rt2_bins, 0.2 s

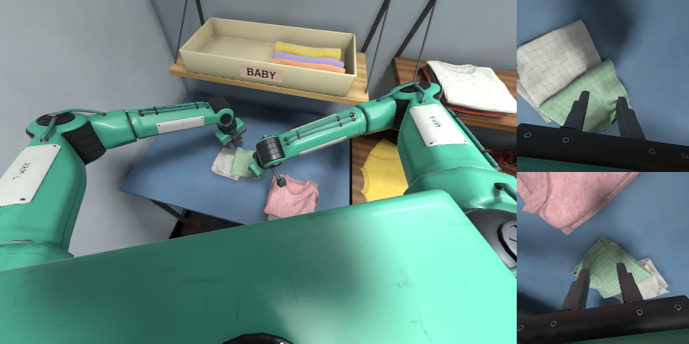R 472 -87 96, 34 7 -94, -52 85 -12, 38. L 612 -13 88, 7 -19 -98, 46 -87 20, 38. Base. Camera 122 -12 687, 49 -9 -87, -18 -98 0

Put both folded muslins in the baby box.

0 131 133 124 124 132 152 166 119 140 127 129 134 152 167 128 128 128
